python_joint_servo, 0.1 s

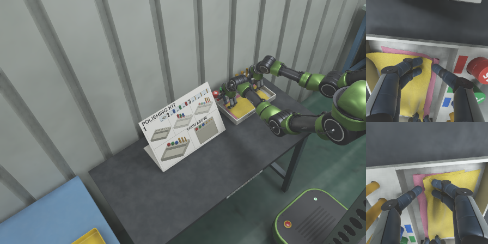R joints -13 38 51 -12 -50 -162, 739 -83 896, 0 0 -100, -100 1 0, 20, tips 0 -19 146, 12 18 146, -12 18 146. L joints -10 37 53 -7 -50 -169, 743 122 897, 0 0 -100, 100 -2 0, 20, tips 0 19 146, 12 -18 146, -12 -18 146. Torso joints 699. Base. Camera -147 992 2321, 53 -33 -78, -61 -79 -8
right.servo_j([-0.233, 0.659, 0.886, -0.205, -0.868, -2.819])
right.gripper.move(0.020)
right.move_thumb(0.000, -0.019, 0.146)
right.move_index(0.012, 0.018, 0.146)
right.move_middle(-0.012, 0.018, 0.146)
left.servo_j([-0.166, 0.641, 0.920, -0.128, -0.869, -2.944])
left.gripper.move(0.020)
left.move_thumb(0.000, 0.019, 0.146)
left.move_index(0.012, -0.018, 0.146)
left.move_middle(-0.012, -0.018, 0.146)
torso.move(0.699)
base.move(0.000, 0.000, 0.000)

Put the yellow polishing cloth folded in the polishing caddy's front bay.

right.servo_j([-0.233, 0.652, 0.912, -0.202, -0.887, -2.824])
right.gripper.move(0.025)
right.move_thumb(0.000, -0.023, 0.146)
right.move_index(0.012, 0.022, 0.146)
right.move_middle(-0.012, 0.022, 0.146)
left.servo_j([-0.166, 0.633, 0.950, -0.126, -0.891, -2.947])
left.gripper.move(0.025)
left.move_thumb(0.000, 0.023, 0.146)
left.move_index(0.012, -0.022, 0.147)
left.move_middle(-0.012, -0.022, 0.146)
